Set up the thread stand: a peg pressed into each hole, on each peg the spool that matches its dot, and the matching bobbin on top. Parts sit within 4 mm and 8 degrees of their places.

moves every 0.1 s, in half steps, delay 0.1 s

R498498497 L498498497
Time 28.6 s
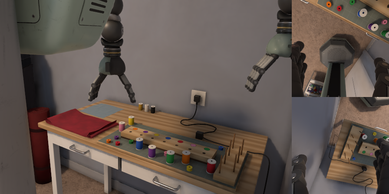C516 R592537414499600501402499518126t500425645i523574647m500574647r477574647e567407365 L468561453500600499598500482126t500576645i523426647m500426647r477426647e401460449

Ri500503499r500503499
Ri500511495r500511495
Ri500517491r500517491 L497498500
Ri500520489r500520489
hold
Ri500513491r500513491
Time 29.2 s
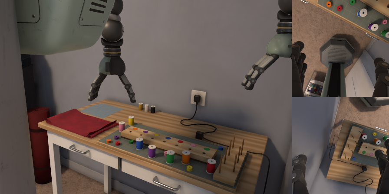C516 R592537414499600501402499518126t500425645i523589640m500574647r477589640e568408365 L468561454500600499598500482126t500576645i523426647m500426647r477426647e401460449

Ri500507494r500507494
hold
Ri500504496r500504496
R497494500t500504500m500496500
R497490500t500507500m500493500e505504496
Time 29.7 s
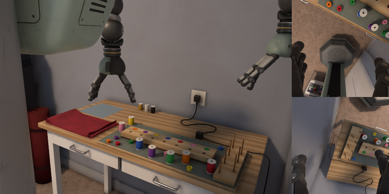C516 R592537414499600501402499518126t500424645i523599633m500574647r477599633e567408365 L468561454500600499598500482126t500576645i523426647m500426647r477426647e401460449

Rt500510500m500490500e507506492
Rt500511500m500490500
Rt500510500m500489500
Rt500508500m500489500
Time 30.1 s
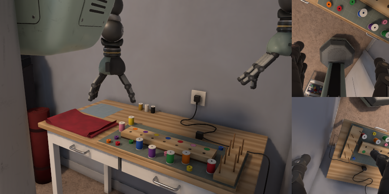C516 R593536414500600501402499518112t500434645i523599633m500563647r477599633e568408363 L468561453500600499598500482126t500576645i523426647m500426647r477426647e401460449

Rt500506499m500489499
Rt500506499m500489499
R498496497t500506499m500489498
R493494495t500507500m500489494
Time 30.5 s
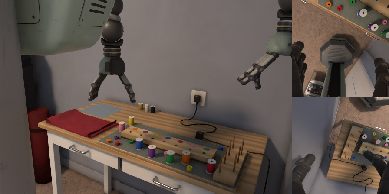C516 R592536414500600501402499518091t500442645i523599633m500551646r477599633e568408363 L468561454500600499598500482126t500576645i523426647m500426647r477426647e401460449

Rt500508500m500489490
Rt500509500m500489487
R499498498t500509497m500490489
Rt500510494m500490494
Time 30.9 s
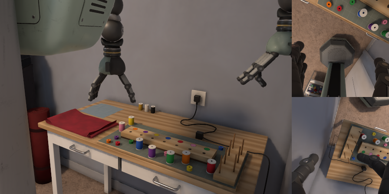C516 R592536414499600501402499518069t500450645i523599633m500536637r477599633e568407363 L468561453500600499598500482126t500576645i523426647m500426647r477426647e401460449

Rt500509491m500489497
Rt500509488m500490499 B504503497
Rt500510488m500494499 B511508492
Rt500510492m500495500 B520514485
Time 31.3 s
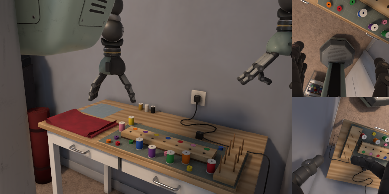C516 R592536414499600501402499518044t500462637i523599633m500524631r477599633e568408363 L468561454500600500598500482126t500576645i523426647m500426647r477426647e401460450

Rt500508496m500496500 B528520480
Rt500507499 B535525475
Rt500506500 B540528471
Rt500507501 B545531467
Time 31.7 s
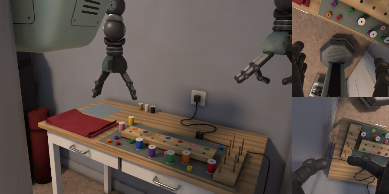C516 R590536418499600501403499524029t500472628i523599633m500519631r477599633e563408369 L469561465500600499597500476126t500576645i523426647m500426647r477426647e401460465

B548534465
Rt500504500 B552536463
Rt500499500 B554536461
Rt500503498i500503498m500493497r500503498 B553536461
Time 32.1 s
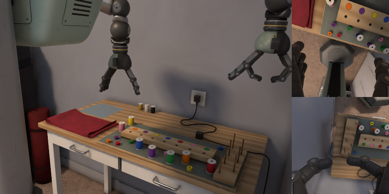C516 R588536425500600501406499534023t500478629i523599633m500518630r477599633e556408379 L473561485500600500594500466126t500576645i523426647m500426647r477426647e406460493

Rt500501500i500504496m500499500r500504496 B551535463
Rt500502499m500498499 B550534464
Rt500502500m500503501 B546532466
B541529470
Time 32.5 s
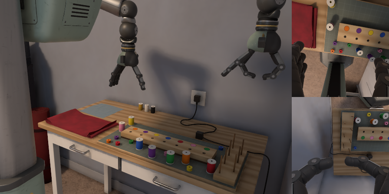C516 R587536434500600501411499545019t500479629i523601630m500515630r477601630e549408391 L479561507500600499589500455126t500576645i523426647m500426647r477426647e413460521

Rm500502501 B535525475
B529520479
B520515484
B513509490
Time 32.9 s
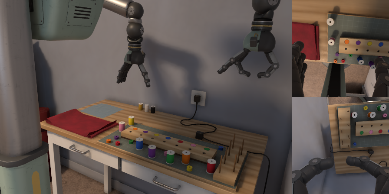C516 R586536440500600501415499552019t500480629i523603629m500517630r477603629e545408400 L485561521500600499585500448126t500576645i523426647m500426647r477426647e421460541

hold
hold
hold
hold
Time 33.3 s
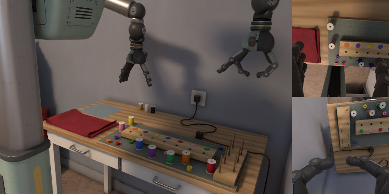C516 R586536440500600501416499554019t500480629i523603629m500517630r477603629e545407402 L486561524500600499584500446126t500576645i523426647m500426647r477426647e422460545

hold
hold
R496502501 L497504500
R498516497e502522503 L498516497e503518498
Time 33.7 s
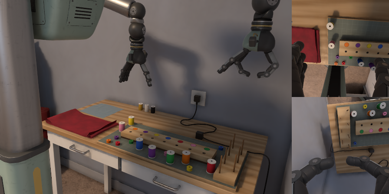C516 R586536440500600501416499554019t500480629i523603629m500517630r477603629e545408402 L487561524500600499584500446126t500576645i523426647m500426647r477426647e422460545

R496532495e502540503 L498530497e503536498
R498542497e502548503 L498540497e502546499
R497540500e504546505 L497542500e502544499
R496532501e501540504 L497534502e502538499
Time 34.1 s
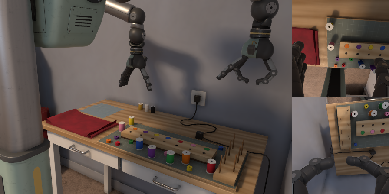C516 R586543440500600501416499554019t500480629i523603629m500517630r477603629e545414402 L487568523499600500584500446126t500576645i523426647m500426647r477426647e423467545

R496516501e501524504 L497518502
L496504498
hold
hold
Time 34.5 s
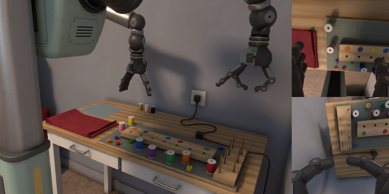C516 R586548440500600501416499554019t500480629i523603629m500517630r477603629e545419402 L487573524500600499584500446126t500576645i523426647m500426647r477426647e422472545

hold
hold
Re509514488
Re519530462
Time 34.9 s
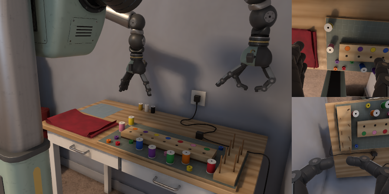C516 R586548440500600501416499554019t500480629i523603629m500517630r477603629e545419402 L487573523500600500584500446126t500576645i523426647m500426647r477426647e422472545

Re525542447
Re526550449
R497498500e526556452
Re524558459
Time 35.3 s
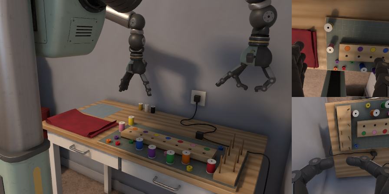C516 R586548440500600501416499554019t500480629i523603629m500517630r477603629e549427391 L487573523500600500584500446126t500576645i523426647m500426647r477426647e423472545

R498496501499498498500e523560464
Re521564468
Re519566472 L497498500
R497498500e517566476
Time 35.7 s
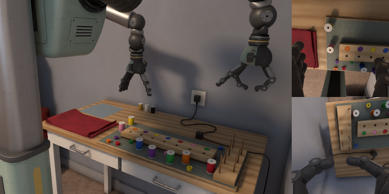C516 R586548440500600501415499553019t500480629i523603629m500517630r477603629e554441381 L487573524500600499584500446126t500576645i523426647m500426647r477426647e422472545

Re516566482
Re511548491
hold
hold
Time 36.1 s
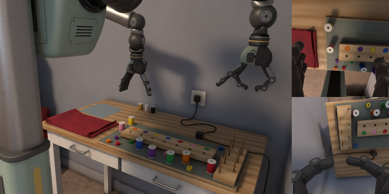C516 R586548440500600501416499554019t500480629i523603629m500517630r477603629e557455376 L487573523500600500584500446126t500576645i523426647m500426647r477426647e422472545

hold
hold
hold
hold
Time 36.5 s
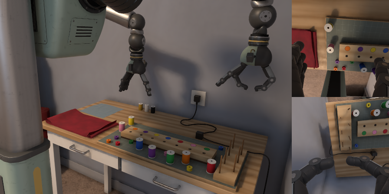C516 R586548440500600501416499554019t500480629i523603629m500517630r477603629e557455376 L486573524500600500584500446126t500576645i523426647m500426647r477426647e422472545

R499498496
R499498493500498500500
R497500490500494497500
R497502487500492497500e498496497
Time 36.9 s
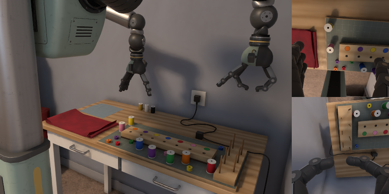C516 R587548439500600500415500553019t500480629i523603629m500517630r477603629e557455375 L487573524500600499584500446126t500576645i523426647m500426647r477426647e422472545

R500502484499492498500e498490501
R502502480499490498500e498494497
R500508477499488498500e495498491
R499508476499486498500e495500491
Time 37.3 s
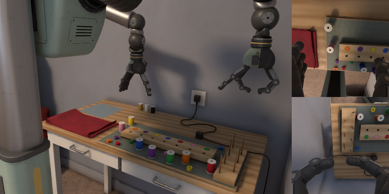C516 R588549436501600500411501546019t500480629i523603629m500517630r477603629e556455373 L487573524500600499584500446126t500576645i523426647m500426647r477426647e422472545

R500510474499484498500e496502488
R499512473499484498500e495502487
R497514470498482497500e493504485
R494516469498480497500e492508481
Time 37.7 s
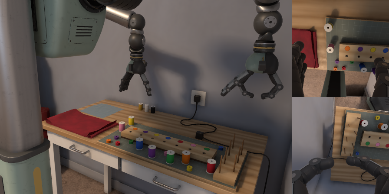C516 R588553431502600499406502535019t500480629i523603629m500517630r477603629e554456370 L487573523499600499584500446126t500576645i523426647m500426647r477426647e422472545

R493518472499478498500e495512484
R492520473500476500500e495516484
R487524474498474501500e496520485
R484526477498474501500e496522485
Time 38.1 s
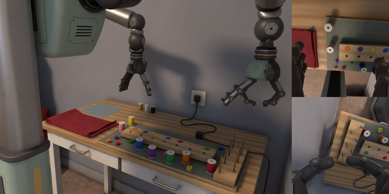C516 R587557425503600499402503518019t500480629i523603629m500517630r477603629e552457366 L487573523500600499584500446126t500576645i523426647m500426647r477426647e422472545

R484528480498472501500e497524487
R481528482500472500500e496530485
R479530486500470500500e496528485
R479530489498468501500e499528488
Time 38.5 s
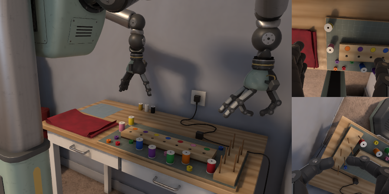C516 R584564420503600499400503496019t500480629i523603629m500517630r477603629e551461362 L487573523500600499584500446126t500576645i523426647m500426647r477426647e422472545

R477530490500468503500e499528493
R475530494500468503500e499526493
R475530497501468502500e500526497
R473530501501468502500e502524499
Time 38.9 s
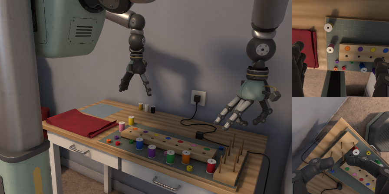C516 R579571419501600499404501472019t500480629i523603629m500517630r477603629e550466360 L487573523500600499584500446126t500576645i523426647m500426647r477426647e422472545

R473528501501468502500e503524500
R474526503500468500500e503524500
R475522504500468500500e505520503
R474522505500470503500e507520505
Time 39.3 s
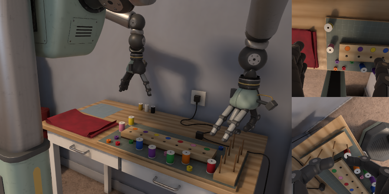C516 R574578419501600500414501449019t500480629i523603629m500517630r477603629e550471359 L487573523500600500584500446126t500576645i523426647m500426647r477426647e422472545

R477520506501472502500e505516506
R478518507500472500500e504516505 Le504502499
R478516507500474500500e504516505 Le504500499
R479514506500476500500e504512505 Le504500499
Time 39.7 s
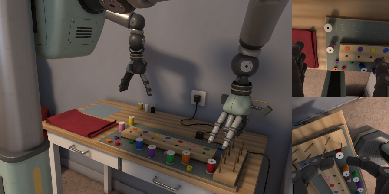C516 R570583421500600500428500431019t500480629i523603629m500517630r477603629e551474359 L487573524500600500584500446126t500576645i523426647m500426647r477426647e422472545

R484512505500478500500e504510505 Le504500499
R485508504500480500500
R485508504500482500500
R488506504500484500500
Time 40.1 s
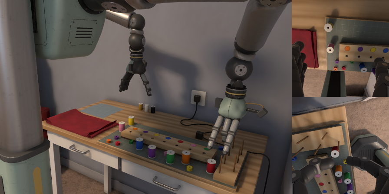C516 R566586422500600500440500420019t500480629i523603629m500517630r477603629e551476360 L487573523500600500584500446126t500576645i523426647m500426647r477426647e422472545

R491504505500488500500
R491502502502490499500
R493502501502492499500
R494500499
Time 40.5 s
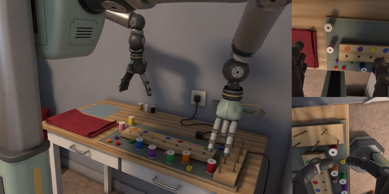C516 R565587423500600500448500415019t500480629i523603629m500517630r477603629e552477361 L487573524500600500584500446126t500576645i523426647m500426647r477426647e422472545

hold
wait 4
R499498498
hold
hold
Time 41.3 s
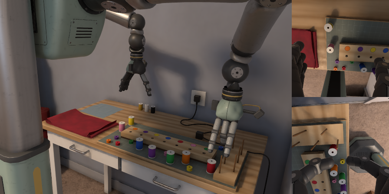C516 R565587423500600500448500414019t500480629i523603629m500517630r477603629e552477361 L487573523500600500584500446126t500576645i523426647m500426647r477426647e422472545

R497504505 L483498508
R494516512 L468498517
R494536515 L443498532
R494550512498500501500 L423500545
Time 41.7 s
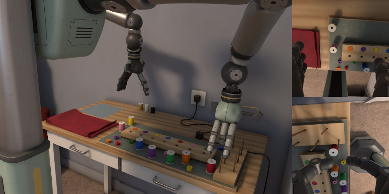C516 R565590425500600500448500415019t500480629i523603629m500517630r477603629e553478363 L482573526500600500584500446126t500576645i523426647m500426647r477426647e419471547

R494544505 L415500551
R496528501500502500500 L415498551
R498512497 L414496549
L413498551
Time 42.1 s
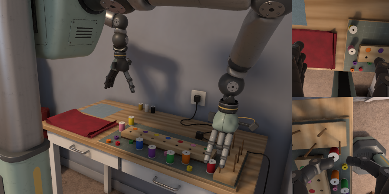C516 R564599426499600499447499415019t500480629i523603629m500517630r477603629e555481368 L464573538500600500584500446126t500576645i523426647m500426647r477426647e402470554

L413500551
L413500551
R498498501 L414498552e418490503
L414498552e422490498
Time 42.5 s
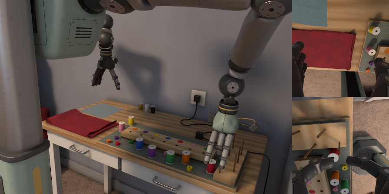C516 R564599426500600499447499415019t500480629i523603629m500517630r477603629e555481368 L445573549500600500584500446126t500576645i523426647m500426647r477426647e382469557

L414500549e419494494
L414498549
L415498551
L420500547
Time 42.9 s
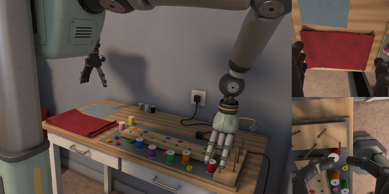C516 R564599426500600499447499415019t500480629i523603629m500517630r477603629e555481368 L427572560500600499584500446126t500576645i523426647m500426647r477426647e363468556

L439500535
L462498522
L482498509
hold
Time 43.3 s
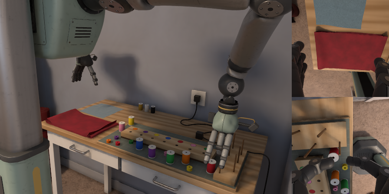C516 R564599426500600499447499415019t500480629i523603629m500517630r477603629e555481368 L415573568500600499584500446126t500576645i523426647m500426647r477426647e352468553

hold
hold
hold
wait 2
L496498498
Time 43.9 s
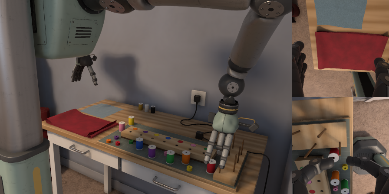C516 R564599426500600499447499415019t500480629i523603629m500517630r477603629e555481368 L415573567500600500584500446126t500576645i523426647m500426647r477426647e351468553

hold
hold
hold
R499512498t500504500m500497500
R499526498502500499500t500505500m500495500
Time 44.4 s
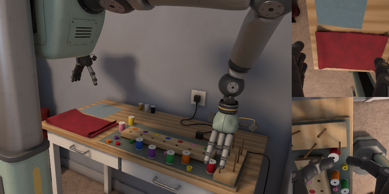C516 R564599426500600499447499415019t500480629i523603629m500517630r477603629e555481368 L415572567500600500584500446126t500576645i523426647m500426647r477426647e351468553

R499532498
R499528498t500504500m500495500
R498516497t500503500m500495500
Rt500503500m500495500
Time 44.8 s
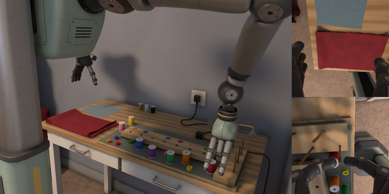C516 R564606426500600500447500415010t500485629i523603629m500513630r477603629e556483371 L415572567500600500584500446126t500576645i523426647m500426647r477426647e351468553

R497498500t500503500m500495500
Rt500504500m500495500
Rt500504500m500495500
R498496501t500503498i500499501m500494497r500499501
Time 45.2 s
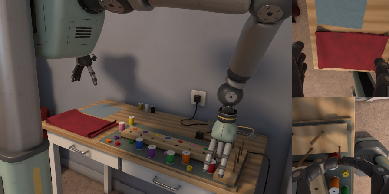C516 R564606426500600500447500415003t500487629i523603629m500508631r477603629e557483371 L415572567500600500584500446126t500576645i523426647m500426647r477426647e351468553

R499484498t500509493i500497503m500483488r500497503
R499468498t500516487i500495505m500475477r500495505
R499450498t500517486i500494505m500473475r500494505
R492440503t500518487i500494505m500472476r500494505
